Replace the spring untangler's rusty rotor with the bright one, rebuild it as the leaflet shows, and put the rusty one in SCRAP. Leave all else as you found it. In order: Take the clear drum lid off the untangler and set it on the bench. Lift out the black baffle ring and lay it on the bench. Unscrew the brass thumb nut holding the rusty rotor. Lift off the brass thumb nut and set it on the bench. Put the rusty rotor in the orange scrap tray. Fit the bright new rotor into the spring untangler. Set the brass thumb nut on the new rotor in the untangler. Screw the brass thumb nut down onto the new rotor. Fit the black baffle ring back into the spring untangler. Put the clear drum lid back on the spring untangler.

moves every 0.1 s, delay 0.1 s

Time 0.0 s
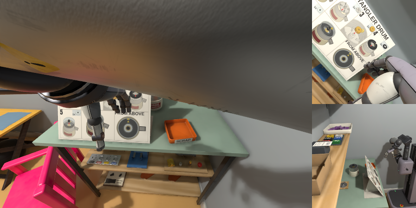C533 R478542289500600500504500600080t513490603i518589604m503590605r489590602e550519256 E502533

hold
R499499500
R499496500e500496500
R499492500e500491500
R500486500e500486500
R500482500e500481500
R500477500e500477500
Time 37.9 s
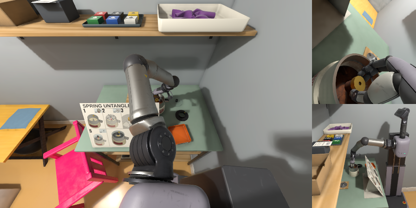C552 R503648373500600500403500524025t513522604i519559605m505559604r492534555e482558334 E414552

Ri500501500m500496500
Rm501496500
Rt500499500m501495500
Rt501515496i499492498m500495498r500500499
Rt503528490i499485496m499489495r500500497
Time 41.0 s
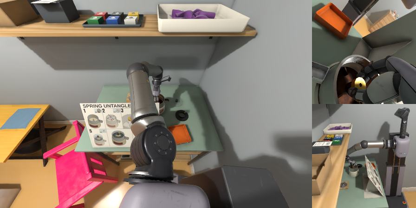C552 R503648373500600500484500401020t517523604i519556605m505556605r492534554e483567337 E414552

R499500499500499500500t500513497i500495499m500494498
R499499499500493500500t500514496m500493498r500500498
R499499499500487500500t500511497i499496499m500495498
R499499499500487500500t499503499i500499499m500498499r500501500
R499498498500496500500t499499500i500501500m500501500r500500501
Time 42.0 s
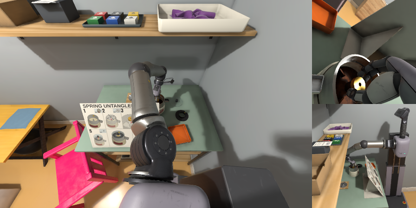C552 R503648373500600500440500420029t518519604i520560605m504561605r492534552e485567337 E414552

R500499499500573500500t497499500m501501500e500485497
R500499499500574500500t496499500r500500503
R500499499500574501500t496504500i500497500m501496500
R500498499500574501500t498505500i500496500m500495500
R500498499500566500500m500495500
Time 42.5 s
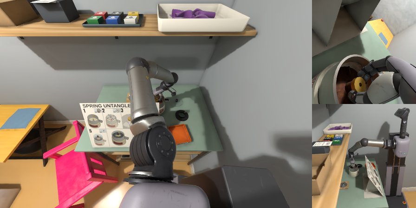C552 R503648373500600500401500512026t513520605i520559605m505559605r492534555e482560335 E414552

R500498499500527500500t500501500i500501500m499500500e495490496
R500499499501482500500t501506499i500499500m500498499r500500499
R500500500501447500500t501511497i499496499m500495498r500500497
R500500500500432500500t501514496i499495499m500494498
R500499500500427500500
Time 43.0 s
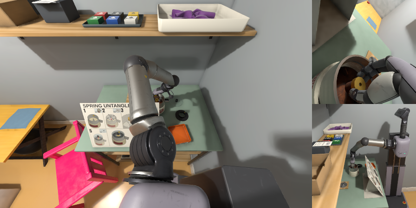C552 R503648373500600501400500496021t515523604i520557605m505556605r492534553e483561336 E414552

R499499499500426500500t498513497i500494499m500494499r500500498e512519506
R500499499500426500500t495512497r500500498
R499499500500426500500m500494498r500500498
R498499501501425500500t491510497i499497499m500493497r500500498
R497499502500433500500t493507498i500499500m500494498
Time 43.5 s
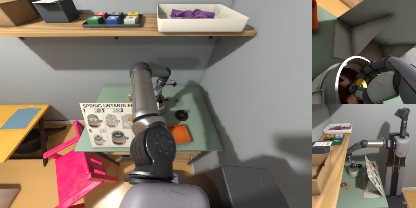C552 R503648373500600500453500412014t520528603i520553604m505557605r492534550e484568337 E414552

R495498502500471500500t497500500i500501500m500498500r500500501
R495498501500517500500t499497500i500502500m500501500e506499501
R496499499500551500500t498496500i500503500m500502500e514495502
R497499499500567501500t498495500i500503500m500503500e514492502
R498499499500572501500t498496500i500503500m500504500
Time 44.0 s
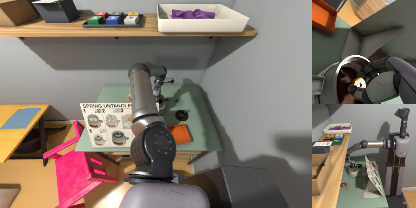C552 R503648373500600500441500419023t520522604i520557604m504559605r492534551e485567337 E414552

R499499499500574501500
R500499499500574500500
R500499499500574500500t493499501i500498501m501495500r500500505e490479493
R500499500500574500500t493498501
R501498499500566500500i500497501m501495500
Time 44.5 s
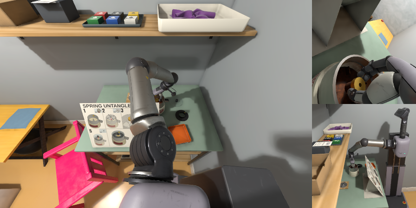C552 R502648373500600500401500511027t514519605i520557605m505558606r492534555e482560335 E414552

R501498499500527500500t499506499i500499499m500498499r500500501
R500499499500482500500t500512498i499496499m500496499r500500498
R500500500500447500500t501516496i499494498m499494497
R501500500500432500500r500500497e517521509
R500499499500427500500t498514496i499494498m500494498
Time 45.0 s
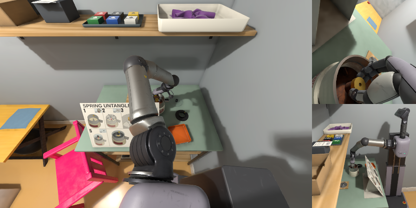C552 R503648373500600500400500496021t516523604i520556605m505556604r492534554e483561336 E414552

R500499498500426500500i499493498r500500498
R500498498500426500500t494508498i500495499m501497499r500500498
R500499500500426500500t493509498m500495499r500500498
R499499502500426500500t492510497i500496499m500494498r500500498e493509500
R497499502500433500500t493508498i500498500m500495498
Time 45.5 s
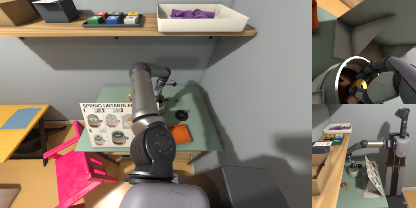C552 R503648373500600500453500412017t517525604i520553604m505557605r492534550e484568337 E414552

R496498502500472500500t499502499i500499500m500498499r500500501
R495498500500516501500t500498500i500502500m500501500
R496499500501551501500t499496500i500503500m500502500
R497499500500567501500t498495501i500504500m500503500
R498499500500573500500m500503500e506488499
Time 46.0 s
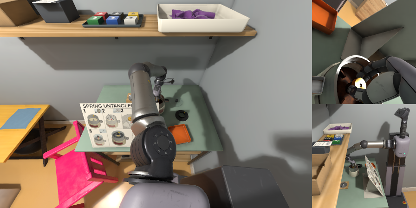C552 R503648373500600501441500419023t519522604i520556605m505559605r492534551e485567337 E414552

R499499499500574500500t499497500i499502500
R499499499500574500500t500499500
R500499499500574500500t494500500i500498501m500495500r500500504
R500498499500573500500t495503500i500500501m500498500e487476491
R501498499500570500500t496508499i500498500m500497499r500500502
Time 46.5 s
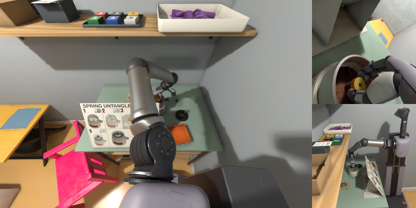C552 R503648373500600500401500511025t514520604i520557606m505558605r492534554e482560335 E414552

R501498498500550500500t498501500m500499500r500500501
R500499498500528500500t500506499i500496499m500497499
Rt501510497i500493498m500494498r500500498
Rt502513496i499492498m500492497
Rt501507498i499496499m500495498
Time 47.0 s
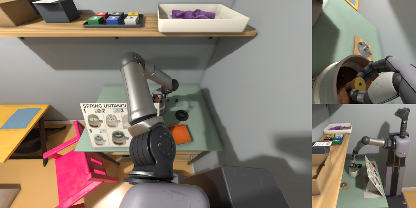C552 R503648373500600500415500553021t512523604i520556605m505557605r492534553e479555333 E414552

R500499499t501508498i499495499r500500498
Rt501504499i500497499m500497499r500500499
Rt500501500i501500500m500500501r500500501
Rt500499500i500502500m500502500
Rt500498500i500503500m500503500
Rt500496500i500504500m500504499
Rt500496500i500504500m500504500
Ri500504500r500500501
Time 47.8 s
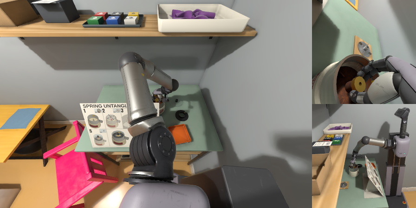C552 R503648373500600500415500553030t512518604i520560605m505562605r492534553e479555333 E414552

Rt500497500
Rr500500501
Rr500500501
R500499500500492500500r500500501
R500500501501476500500
R500500501501471500500i499501500
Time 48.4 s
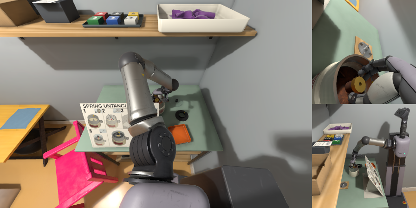C552 R503648373500600500411500545035t512516604i520563605m505563605r492534555e480556333 E414552

R500500500500478500500
Rm500501500
R500499498500496500500
hold
hold
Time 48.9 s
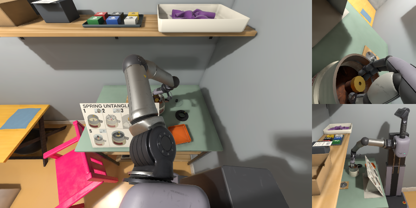C552 R503649373500600500404500527035t512516604i519564605m505564605r492534555e481558335 E414552

R499500500t500502500i500497500m500497500
Rt501507500
Rt500503500
Rt500503500i500496500m500495500
Rt500502500i500496500
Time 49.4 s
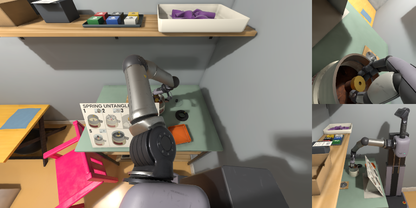C552 R503649373500600500404500527028t513520604i519561605m505561605r492534555e481559334 E414552

Ri500496500m500495500
Rt500503500i500496500m500495500
Rt500498500i500501500m500498500
Rt501513497i500494499m500494498r500500499
R500499499t503527490i499487496m499489494r500500497
Rt504535484i498482494m499484492
R500499499500497500500
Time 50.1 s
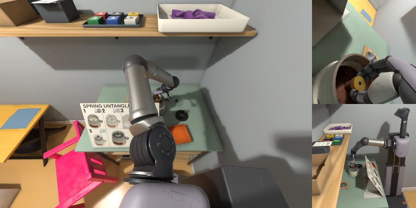C552 R503649373500600500404500527020t512523604i520556605m505555605r492534553e481559334 E414552

R499499498500480500500t505533484i497481493m500484493r500500498
R498499498500462500500r500500498
R498499497500447500500r500500498
R499499496499441500500e513517506
R500499495499438500500t498534484m500487494r500500498e512517506
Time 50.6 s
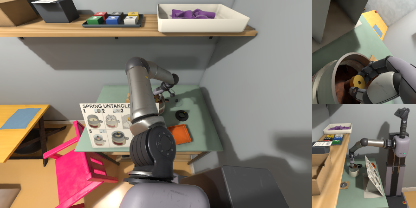C552 R503649373500600501401500486018t519523604i519556605m505552604r492534550e484563336 E414552

R501499496499438500500e509515504
R502498496500438500500t492533484m500489495r500501498e504513503
R502498496500441500500t496525490i499485495m500492497e501510502
R503498496500457500500t496509498i500495499m500497499r500500501e499508502
R502499497500475500500t503499500i500501500m501499499
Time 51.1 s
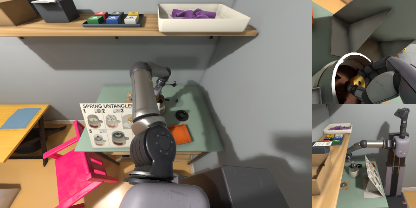C552 R503649373500600500444500417017t520524604i520556605m503552604r492535548e486567337 E414552

R502499498
hold
Rt501502499
Rt490503500i500498500m501501501r500500506
Rt492515496i499492498m501495498r500500504
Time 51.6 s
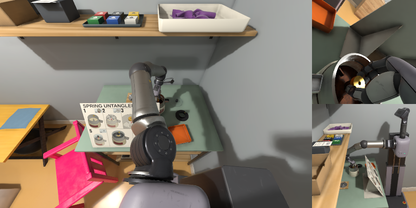C552 R503649373500600500457500410021t523522604i520558605m504554604r492534550e485568337 E414552

Rt496528490i498486496m500488495r500500501
R501499498500492500500t501529488i498486495m500485493r500500498
R501499498500479500500t502524492i499489497m500488495
R500499498500473500500t502521492i499490497m501489496r500500498
R501499498500479500500t502518494i499492498m501491497r500500498
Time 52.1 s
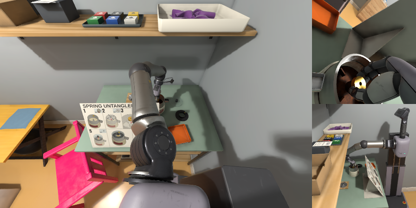C552 R503649373499600500468500405019t517524604i520556605m504555605r492534552e484568337 E414552

Rt501514496i499494499m501494498r500500498
Rt500510497i499496499m500495498r500500498
Rt498507498i499497499m500497499r500501498
Rt497505499i500498499
R501499499500499499500t497505499m501498499
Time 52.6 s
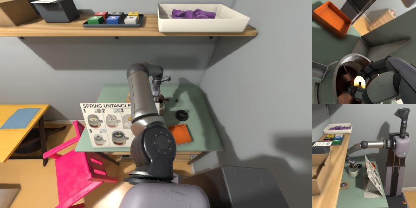C552 R503648373499600500482500402020t519523604i519557605m504555605r492535548e483568337 E414552

R501499499500492499500t500509498i500496499m500495498r500501500
R501499499500485500500
R501499499500485500500t501503500i500499500m500498500
R501498499500494500500t500499500i500501500m500501500r500499500
R501498499500519500500t500497500i500502500m500502500
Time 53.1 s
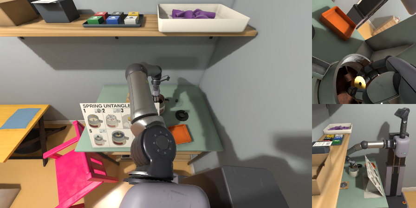C552 R503648373500600500494500400021t518522605i520557605m504555605r492536548e481568336 E414552

R500499499500544500500t500496500i500504500m500503500e518499503
R500499499500563500500t500496500m500503500
R499499498500571500500i500502500m500503500
R499499499500573500500t498498500r500500502
R499499499500573500500t497499500m501502500r500499505e500484497
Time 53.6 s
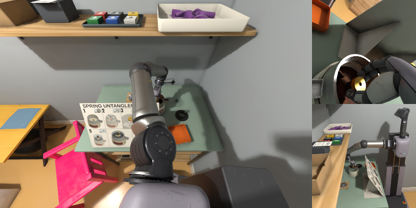C552 R503648373500600500433500426030t518517605i520561605m504560605r492535548e485566337 E414552

R500499500500573500500t496500500
R500499499500574500500t496505500i500496500m501496500r500500505
R500499499501574500500t497506500
R500498499501566500500t499505500i500496500m500495500r500500502
R500498499500527500500t500504499i500499500m500499500
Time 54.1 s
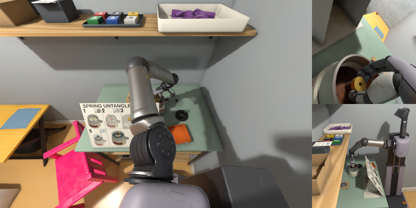C552 R502648373500600500402500521024t512520605i520558605m505557605r492534555e481558334 E414552

R500499499500482500500t501509498i499497500m500498499r500500499e508506504
R500500499500447500500t502514496i499495499m500495498r500500497
R500499500500432500500i499495498
R500499499500427500500t500515496i499493498m500493498r500500498
R499499499500426500500t499514496r500500498
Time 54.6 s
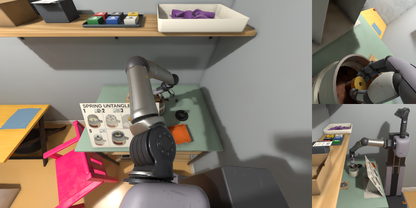C552 R502648373500600500401500486021t514523604i520557605m505556605r492534552e484563336 E414552

R499499499500426500500r500500498
R500499499500426500500m500494498r500500498e502513503
R500498499500426500500r500500498
R500498499500434500500t499511498i500495499m500496499
R500499499500473500500t500504500i500498500m500498500r500500501
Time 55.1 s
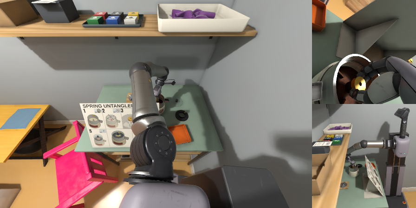C552 R503648373500600501463501407021t513522604i519556605m505556605r492534550e483567337 E414552

R500499499499517500500t500499500i500501500m500501500
R500499499500552500500t500498500i499502500m500502500
R500499499500567500500t500497500i499503500m500503500e515493503
R499499499500573500500i500503500m500503500
R499499499500574501500
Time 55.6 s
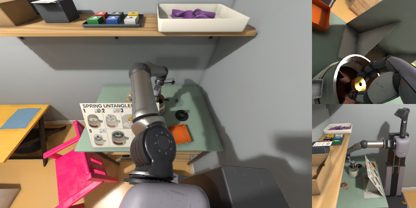C552 R503648373500600500433500426027t513519605i519559605m505559605r492534551e486566337 E414552

R500499499500574501500t500498500m500502500r500500502
R500499499500573500500t499504500i500496500m500496500r500500505
R500499500500573500500t500506499i500498500m500498500r500500504
R500498499500566500500t500511498i500497499m500496499r500500501e485477490
R500498499500527500500t501515496i500495499m500495498r500500497
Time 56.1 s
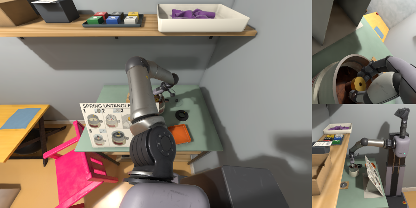C552 R503648373500600500401500511025t513520605i520558605m505558605r492534555e482560335 E414552

R499498499500482500500t502515496m500494498
R499499499500447500500t503514496i499494499
R499499499500432500500i499493498r500500498
R499499498500427500500t501514496r500500498
R499499498500426500500r500500498e512519506
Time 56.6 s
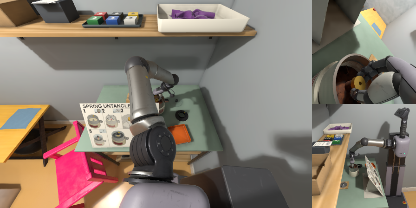C552 R503649373500600500401500486021t513523604i520557605m505556605r492534551e484563336 E414552

R499499498500426500500i499494499r500500498
R500498498500426501500
R500498499500426500500
R500498499500433500500t500511497i499496499m500497499r500501499
R500499499500472500500t500504499i500499499m500499499r500501500
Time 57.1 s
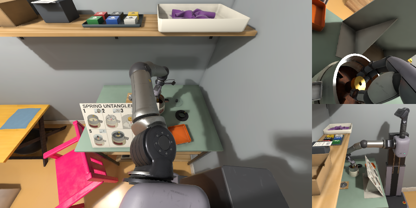C552 R503648373500600501462500407021t513523604i520557605m505556605r492534549e483568336 E414552

R500499498500517500500t500499500i500501500m500501500r500500501
R500499498500552500500t500498500i500502500m500502500r500499501
R501499498500567500500t500497500i500503500m500503500
R500499499499573500500t501497500m500503500e509489500
R499499500500574500500
